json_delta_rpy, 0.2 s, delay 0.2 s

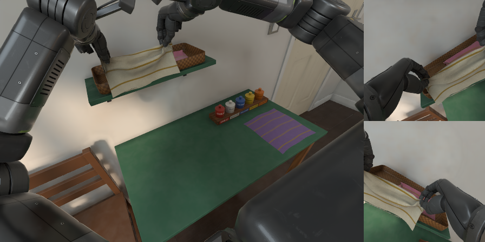R 574 -22 1262, 37 14 -92, 93 0 37, 0, tips 18 44 122, 24 56 125, 6 53 123, -10 43 56, -22 42 51. L 577 171 1259, 37 -9 -93, -93 1 -37, 0, tips 17 -44 122, 24 -55 125, 6 -54 125, -10 -43 56, -22 -42 51. Base. Camera 46 190 1416, 69 -30 -66, -48 -87 -10

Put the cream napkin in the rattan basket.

{"right": {"position": {"x": 14.9, "y": 0.2, "z": -9.9}}, "left": {"position": {"x": 14.9, "y": 0.7, "z": -9.5}, "rotation": {"roll": 0.0, "pitch": -0.1, "yaw": 0.2}}}
